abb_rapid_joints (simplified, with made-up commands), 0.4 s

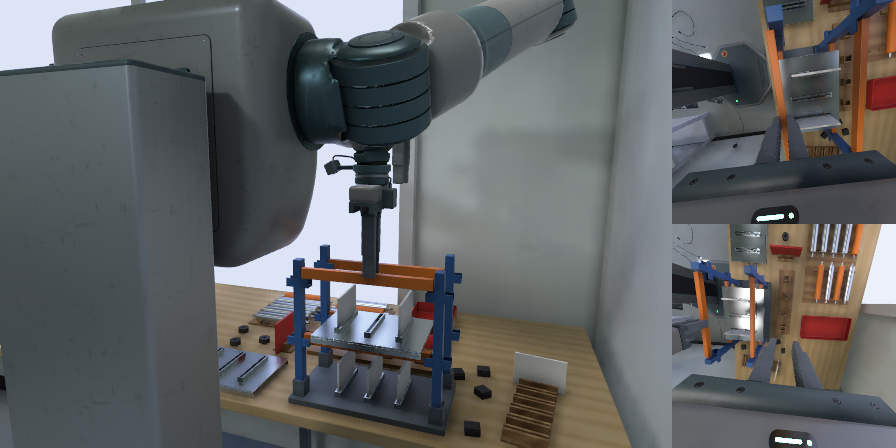R joints 116 28 -111 94 -67 81 -26, 625 -138 1269, -1 0 -100, 100 -7 -1, 29. L joints 93 -6 -99 114 -91 81 30, 364 -143 1110, 0 1 -100, 100 0 0, 12. Torso joints 894. Base. Camera -447 -387 1342, 92 36 -17, 36 -93 0
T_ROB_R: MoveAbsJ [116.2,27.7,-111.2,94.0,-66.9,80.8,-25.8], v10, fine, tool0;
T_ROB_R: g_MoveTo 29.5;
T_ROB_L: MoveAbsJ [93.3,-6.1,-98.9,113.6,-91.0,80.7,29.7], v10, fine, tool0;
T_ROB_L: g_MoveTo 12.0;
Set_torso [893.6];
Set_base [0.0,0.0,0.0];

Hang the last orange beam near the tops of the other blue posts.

T_ROB_L: MoveAbsJ [93.1,-5.6,-99.1,112.4,-91.1,80.6,28.0], v30, fine, tool0;
T_ROB_L: g_MoveTo 0.0;
Set_base [-0.1,0.0,0.0];
